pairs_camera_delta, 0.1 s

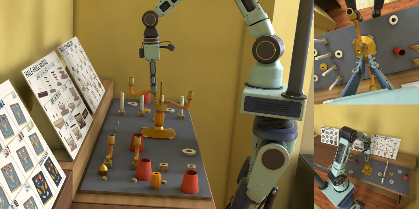R -14 -70 1831, 4 97 26, 0 26 -97, 13. Base. Camera 1418, 6 -96 -26

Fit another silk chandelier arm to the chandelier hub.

position x=+2 y=+3 z=+3 rotation rx=+0.3 ry=-0.1 rz=+0.4 grip=-6 | base forward=+0 left=+0 turn_left=+0.0
